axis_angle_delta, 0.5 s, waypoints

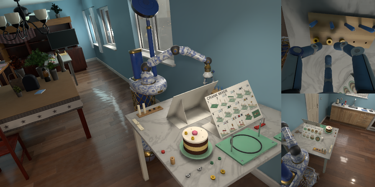R 414 486 76, 0 -1 -100, 94 -34 0, 32, tips 0 -24 147, 21 12 147, -20 12 147. Base. Camera 1737 -766 876, -85 33 -41, 42 89 -16

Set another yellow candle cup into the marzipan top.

position: 0.1 0.6 -0.6; rotation: 0.86 -0.45 -0.25 0.9; gripper: 3.1; index: 0.0 0.0 0.0; middle: 0.0 0.0 0.0
base: 0.0 0.0 0.0
